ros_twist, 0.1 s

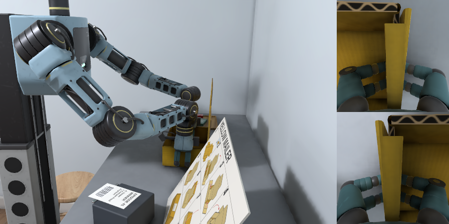R 453 -27 1, -3 0 -100, 17 98 0, 3, tips 19 -10 107, 19 9 106, -19 9 106, -19 -10 106. L 495 209 -1, -3 0 -100, 17 98 0, 6, tips 19 11 107, 19 -11 107, -19 -11 106, -19 11 107. Base. Camera 366 -995 501, 3 96 -28, 100 -3 0

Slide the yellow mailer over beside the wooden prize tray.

right_twist: {linear: {x: 0.002, y: 0.006, z: -0.001}, angular: {x: 0.00, y: 0.00, z: 0.00}}
right_gripper: {position: 0.000}
right_thumb: {thumb_x: 0.000, thumb_y: 0.000, thumb_z: 0.000}
right_index: {index_x: 0.000, index_y: 0.000, index_z: 0.000}
right_middle: {middle_x: 0.000, middle_y: 0.000, middle_z: 0.000}
right_ring: {ring_x: 0.000, ring_y: 0.000, ring_z: 0.000}
left_twist: {linear: {x: 0.002, y: 0.005, z: -0.003}, angular: {x: 0.00, y: 0.00, z: 0.00}}
left_gripper: {position: 0.000}
left_thumb: {thumb_x: 0.000, thumb_y: 0.000, thumb_z: 0.000}
left_index: {index_x: 0.000, index_y: 0.000, index_z: 0.000}
left_middle: {middle_x: 0.000, middle_y: 0.000, middle_z: 0.000}
left_ring: {ring_x: 0.000, ring_y: 0.000, ring_z: 0.000}
cmd_vel: {linear: {x: 0.166, y: 0.012}, angular: {z: 0.11}}
